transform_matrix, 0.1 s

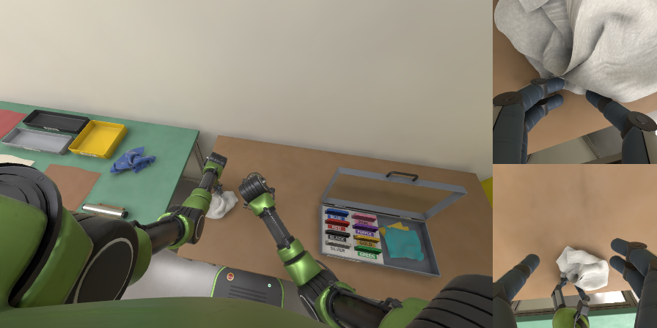R 449 62 1003, 0 9 -100, -100 4 0, 85, tips 0 -52 145, 12 50 146, -12 50 147. L 486 266 859, 2 -2 -100, -84 55 -3, 25, tips 0 22 146, 12 -21 146, -12 -21 146. Base. Camera 101 14 1825, 52 10 -85, 19 -98 0
right matrix: -0.035 -0.999 0.004 0.449 -0.996 0.035 0.087 0.062 -0.087 -0.001 -0.996 1.003; gripper: 0.085; thumb: 0.000 -0.052 0.145; index: 0.012 0.050 0.146; middle: -0.012 0.050 0.147
left matrix: -0.546 -0.837 0.022 0.486 -0.838 0.546 -0.016 0.266 0.001 -0.027 -1.000 0.859; gripper: 0.025; thumb: 0.000 0.022 0.146; index: 0.012 -0.021 0.146; middle: -0.012 -0.021 0.146
base: 0.000 0.000 0.000

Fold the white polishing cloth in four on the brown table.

right thumb: 0.000 -0.051 0.146; index: 0.012 0.050 0.147
left matrix: -0.546 -0.837 0.021 0.486 -0.838 0.546 -0.015 0.266 0.001 -0.026 -1.000 0.857; gripper: 0.017; thumb: 0.000 0.017 0.146; index: 0.012 -0.017 0.146; middle: -0.012 -0.017 0.146
